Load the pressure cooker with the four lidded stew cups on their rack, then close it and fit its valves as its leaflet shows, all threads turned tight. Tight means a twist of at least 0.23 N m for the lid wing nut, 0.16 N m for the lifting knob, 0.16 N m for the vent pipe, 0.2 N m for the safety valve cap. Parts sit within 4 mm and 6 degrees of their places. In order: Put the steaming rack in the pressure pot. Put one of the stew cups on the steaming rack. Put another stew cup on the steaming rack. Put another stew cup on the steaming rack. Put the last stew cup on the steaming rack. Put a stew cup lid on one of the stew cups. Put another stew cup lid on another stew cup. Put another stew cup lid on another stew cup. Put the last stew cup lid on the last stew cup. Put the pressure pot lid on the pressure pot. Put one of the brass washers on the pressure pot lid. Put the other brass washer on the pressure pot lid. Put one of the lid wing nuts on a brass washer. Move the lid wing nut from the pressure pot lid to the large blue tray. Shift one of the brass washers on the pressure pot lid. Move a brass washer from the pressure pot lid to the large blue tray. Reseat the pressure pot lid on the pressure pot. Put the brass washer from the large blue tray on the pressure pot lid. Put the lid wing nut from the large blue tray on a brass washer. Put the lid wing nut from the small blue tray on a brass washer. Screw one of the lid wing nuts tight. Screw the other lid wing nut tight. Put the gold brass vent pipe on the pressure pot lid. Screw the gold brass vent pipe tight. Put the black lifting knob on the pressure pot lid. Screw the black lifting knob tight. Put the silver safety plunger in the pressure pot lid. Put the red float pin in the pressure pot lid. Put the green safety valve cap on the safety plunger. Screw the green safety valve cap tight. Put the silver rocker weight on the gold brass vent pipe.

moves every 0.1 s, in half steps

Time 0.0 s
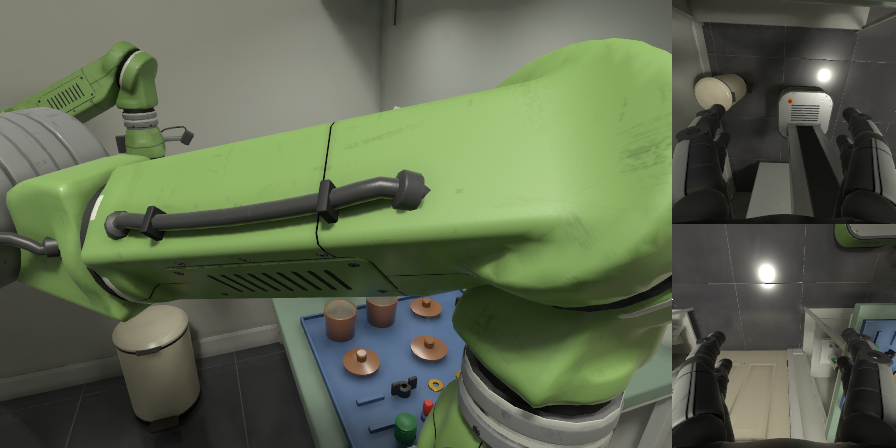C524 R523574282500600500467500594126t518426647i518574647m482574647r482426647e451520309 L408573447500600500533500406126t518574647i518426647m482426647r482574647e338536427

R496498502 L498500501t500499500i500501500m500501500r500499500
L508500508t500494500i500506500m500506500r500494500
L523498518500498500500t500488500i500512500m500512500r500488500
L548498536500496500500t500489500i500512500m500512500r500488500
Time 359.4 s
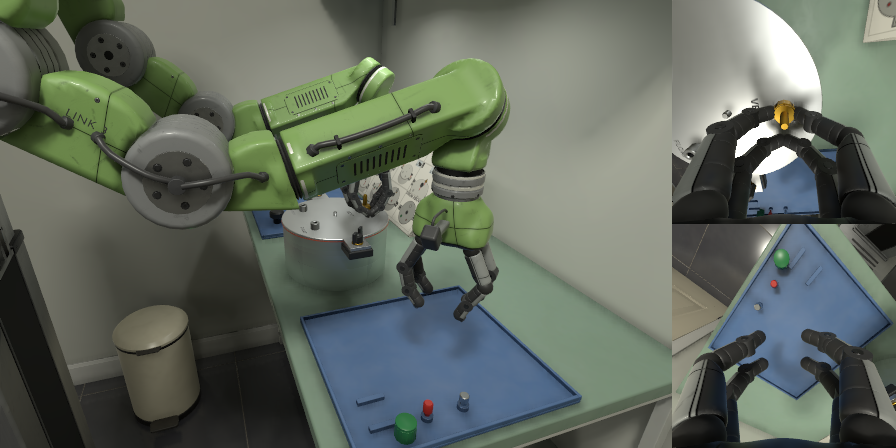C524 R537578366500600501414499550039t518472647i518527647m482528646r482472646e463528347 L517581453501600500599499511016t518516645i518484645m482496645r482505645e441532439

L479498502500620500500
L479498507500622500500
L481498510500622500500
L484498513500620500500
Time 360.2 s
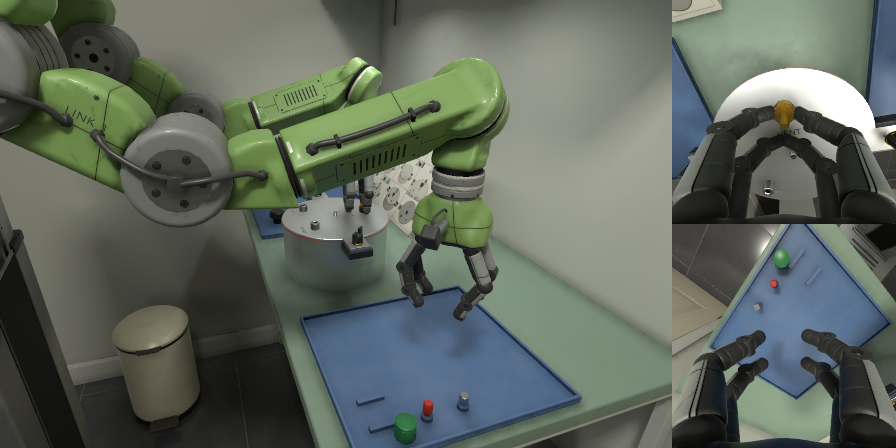C524 R537578366500600501414499550039t518472647i518527647m482528646r482472646e463527347 L512581458500600500502500400016t518516645i518484645m482496645r482505645e437531440

L498496512500578500500
L499496507500550500500
L499496503502520499500
hold
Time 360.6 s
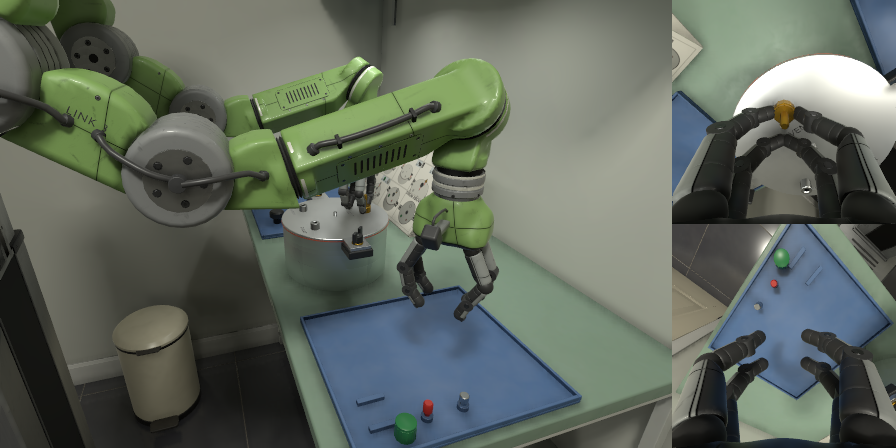C524 R537578366500600501414499550039t518472647i518527647m482528646r482472646e463527347 L512581459500600500466500406016t518516645i518484646m482496645r482505645e437529441

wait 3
L498496501
hold
Lt500471483i500541475
hold
hold
L498496501499498498500t500483492i500525489m500524486r500477486
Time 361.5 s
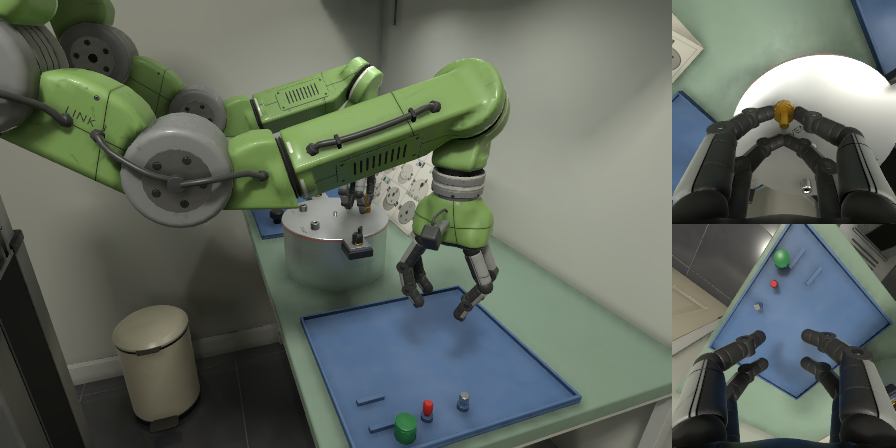C524 R537578366500600501414499550039t518472647i518527647m482528646r482472646e463527347 L512581459500600500466500406016t518516645i518484646m482496645r482505645e437529441

L498496501497494499500t500498499i500503499m500503499r500497499
L497496499498488501500t500501500i500499500m500499500r500501500
L497496497500484500500t500501500m500499500r500501500
L496496495500476500500t500501499i500499499m500499499r500501499
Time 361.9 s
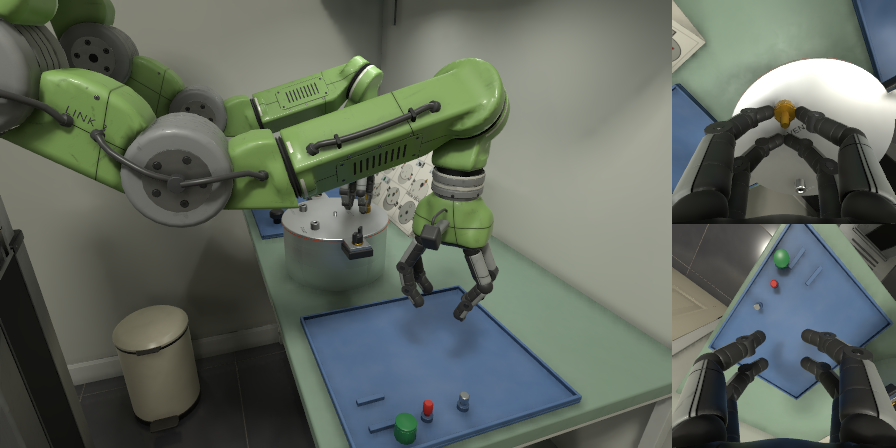C524 R537578366500600501414499550039t518472647i518527647m482528646r482472646e463527347 L512580459500600500473500404021t518519646i518482646m482493646r482507646e438529441

L495498493500462500500t500501499i500498499m500498499r500502499
L497494488500430500500t500503500i500497500m500497500r500502500
L500490485500398500500i500497500m500498500r500502500
L504486483500382500500m500498500r500502500
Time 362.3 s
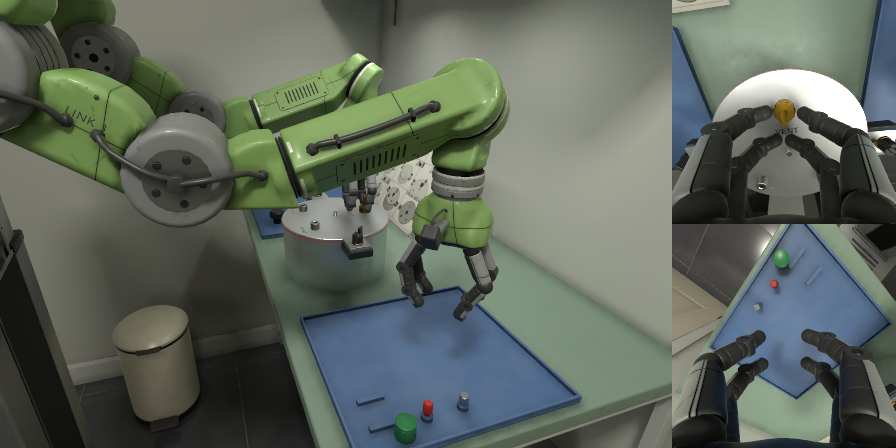C524 R537578366500600501414499550039t518472647i518527647m482528646r482472646e463527347 L512579457500600500529500404027t518522646i518479646m482491645r482509645e437530440

L506488484500378500500t500500501i500500501m500492501r500509501
L509492485500378500500t500499501i500502501m500490501r500510501
L512496486500378500500t500498501i500502501m500491501
L514498492500380500500i500501500
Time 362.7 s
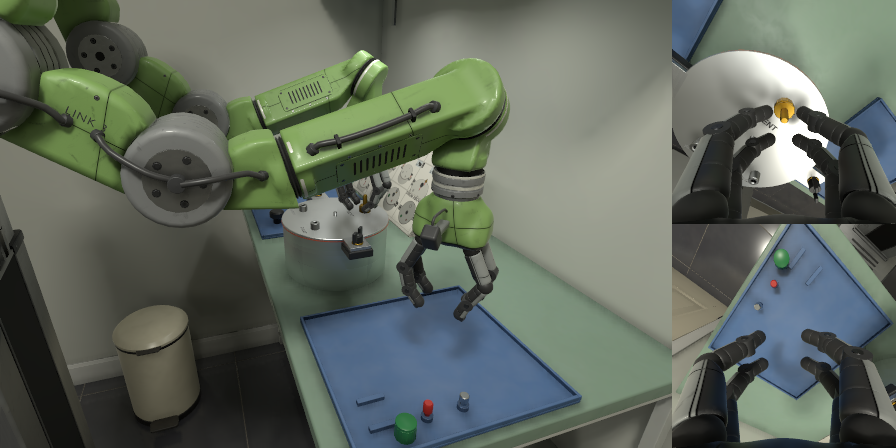C524 R537578366500600501414499550039t518472647i518527647m482528646r482472646e463527347 L514578454500600500592500460025t518521647i518480647m482482646r482519646e439531439

L515498496500378500500r500502500
L515498500500378500500
L517498504500378500500m500499500
L515498509500378500500
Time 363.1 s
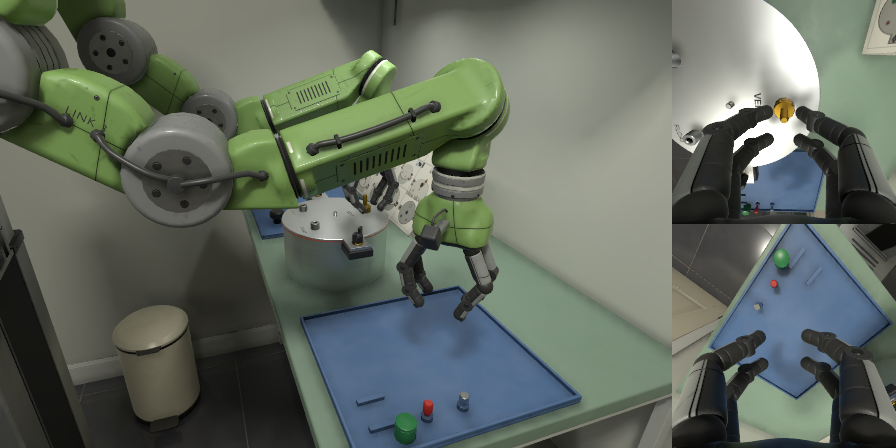C524 R537578366500600501414499550039t518472647i518527647m482528646r482472646e463527347 L518578454500600500590500543024t518520647i518480647m482480647r482520646e443531439

L512498512500378500500
L508498514500378500500
L506498515500378500500
L503498516500378500500
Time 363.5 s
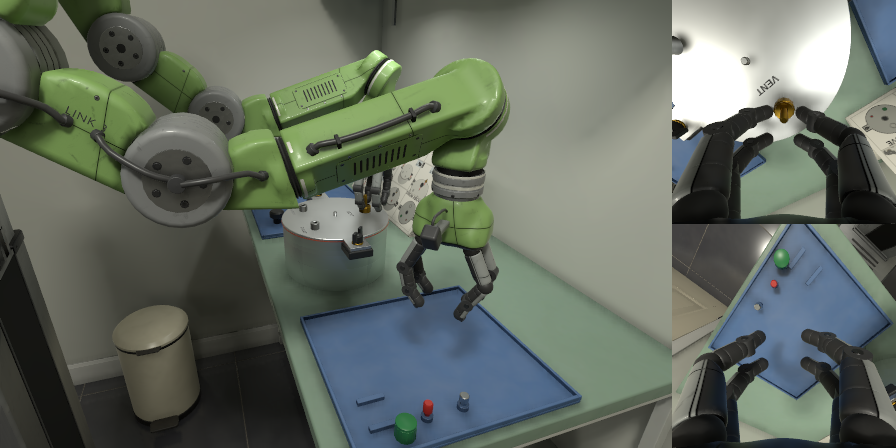C524 R537578366500600501414499550039t518472647i518527647m482528646r482472646e463527347 L520578457500600500526500597024t518520647i518480647m482480647r482520646e446530441

L499498518500378500500
L494500518500378500500
L493498518500378500500
L487498516500378500500
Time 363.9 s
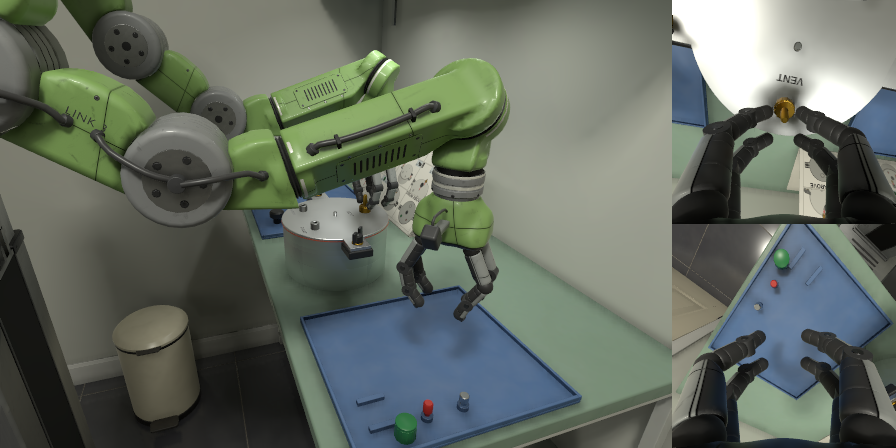C524 R537578366500600501414499550039t518472647i518527647m482528646r482472646e463527347 L520578460500600500453500588024t518520647i518480647m482480647r482520646e446530442

L484498513500378500500
L481500510500378500500
L479500507500380500500
L479504502500378500500
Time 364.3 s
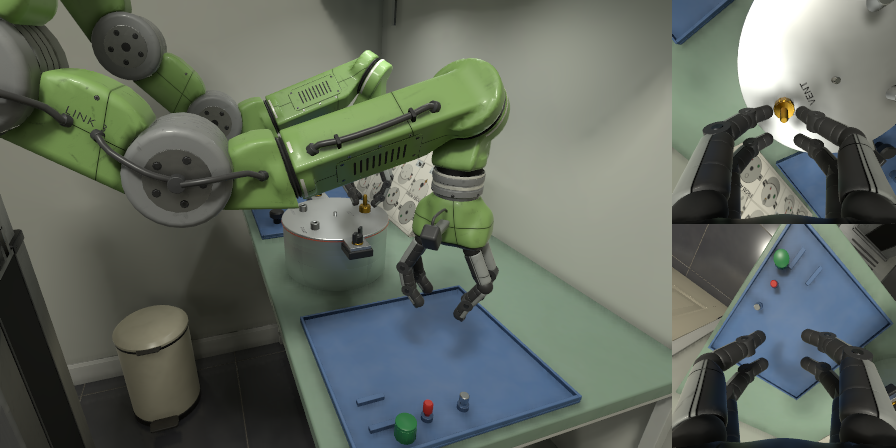C524 R537578366500600501414499550039t518472647i518527647m482528646r482472646e463527347 L516578462500600500401500511024t518520647i518480647m482480647r482520646e444532443

L480508498500380500500
L481510495500384500500
L484508494500396500500
L489506494500428500500
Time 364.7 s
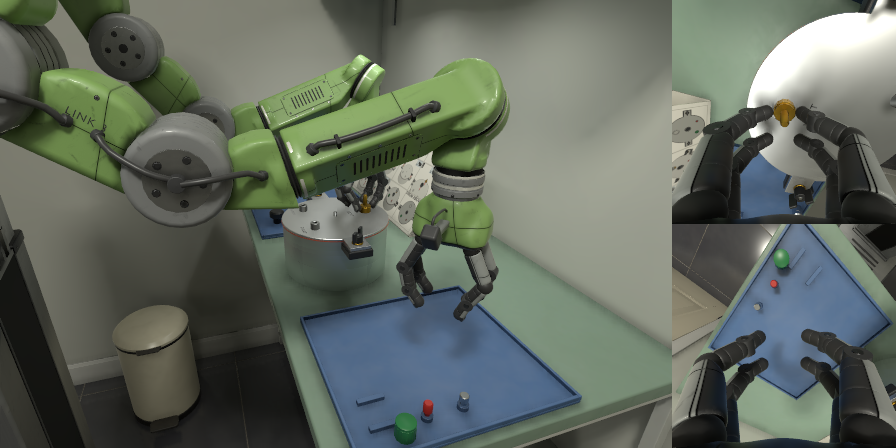C524 R537578366500600501414499550039t518472647i518527647m482528646r482472646e463527347 L514580462500600500417500444024t518520647i518480647m482480647r482520646e440535442

L494502496500464500500
L497500499500488500500
L497498499
L498498501500500500500
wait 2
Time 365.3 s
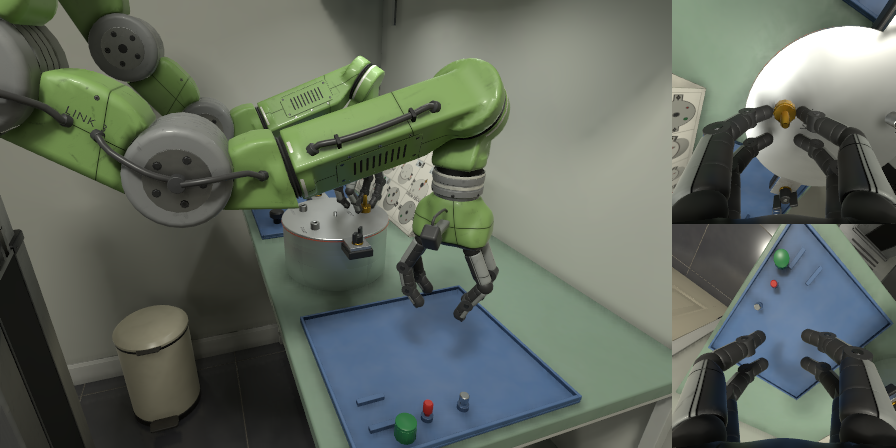C524 R537578366500600501414499550039t518472647i518527647m482528646r482472646e463527347 L513580461500600500427500432024t518520647i518480647m482480647r482520646e440535442

hold
hold
hold
L496500500t500500499
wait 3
L497498499t500498500i500503500m500503500r500498500
L497498497t500496501i500505500m500505500r500496501
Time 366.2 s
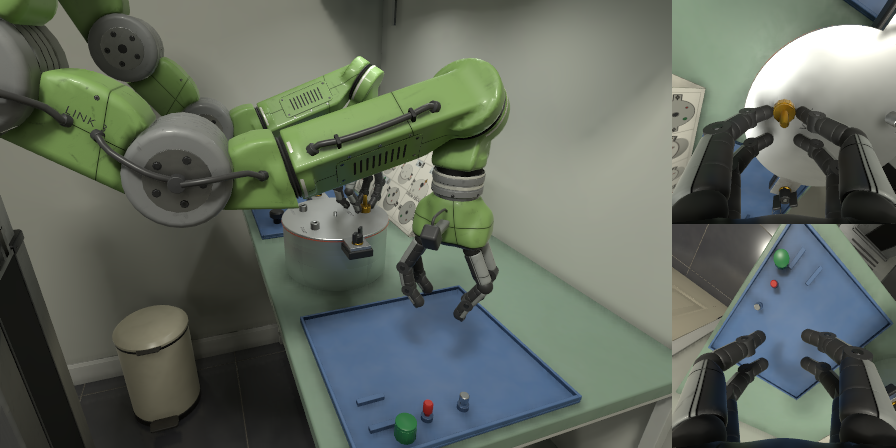C524 R537578366500600501414499550039t518472647i518527647m482528646r482472646e463527347 L513580461500600500427500432024t518520646i518480647m482480647r482520646e440535442

L497498497500498500500i500505500
Lt500501500i500500499m500505500r500495500
Li500500499m500505500r500494499
Lm500505500r500494499
